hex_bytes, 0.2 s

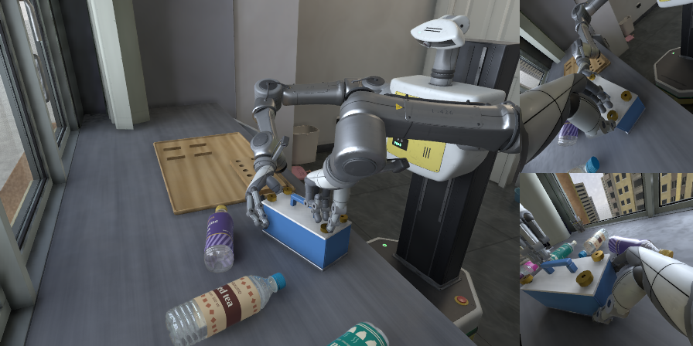R 49 481 755, 53 58 -62, -76 0 -65, 85, tips 10 0 134, 26 104 137, 8 98 136, -11 46 60. L 138 401 607, 0 100 0, 29 0 -96, 23, tips 15 -31 133, 26 -72 136, 7 -71 135, -11 -44 65. Base. Camera 521, 0 43 90, 100 0 0

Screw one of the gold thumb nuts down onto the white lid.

8008008008008008005398008008008008008008008008008008008008078108037FC7F62D5C497FD80480D8008008008008008008017FE822800800800
